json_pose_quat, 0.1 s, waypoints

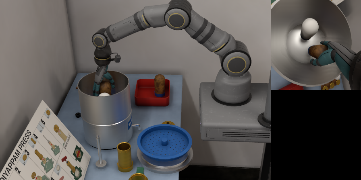R 531 -47 939, -46 -29 -84, 72 44 -54, 71, tips 13 32 104, 21 116 86, 3 115 97. Base. Camera 237 1311 1780, 12 -84 -53, -99 -11 -5
{"arm": {"position": [0.531, -0.047, 0.939], "rotation": [0.137, -0.469, -0.837, 0.247], "gripper": 0.071, "thumb": [0.013, 0.032, 0.104], "index": [0.021, 0.116, 0.086], "middle": [0.003, 0.115, 0.097]}, "base": [0.000, 0.000, 0.000]}

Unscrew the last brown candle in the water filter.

{"arm": {"position": [0.526, -0.031, 0.940], "rotation": [0.204, -0.696, -0.660, 0.195], "gripper": 0.068, "thumb": [0.013, 0.031, 0.104], "index": [0.021, 0.111, 0.090], "middle": [0.004, 0.115, 0.097]}, "base": [0.000, 0.001, 0.000]}
